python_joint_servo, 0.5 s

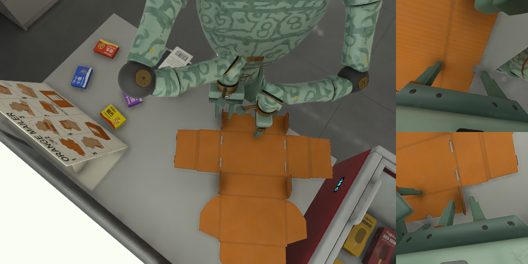R joints 88 26 -123 135 70 -101 158, 320 -112 56, 38 -3 -93, -10 -100 0, 34. L joints 45 14 -73 107 88 -128 30, 334 14 15, 0 -1 -100, -100 9 0, 93. Torso joints 355. Base. Camera 687 -222 970, -31 2 -95, 3 100 1
right.servo_j([1.528, 0.446, -2.145, 2.361, 1.217, -1.765, 2.765])
right.gripper.move(0.034)
left.servo_j([0.792, 0.251, -1.271, 1.862, 1.542, -2.228, 0.517])
left.gripper.move(0.093)
torso.move(0.355)
base.move(0.000, 0.000, 0.000)

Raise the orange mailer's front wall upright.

right.servo_j([1.420, 0.454, -2.136, 2.333, 1.128, -1.864, 2.798])
right.gripper.move(0.031)
left.servo_j([0.780, 0.253, -1.267, 1.849, 1.525, -2.211, 0.496])
left.gripper.move(0.094)
torso.move(0.354)
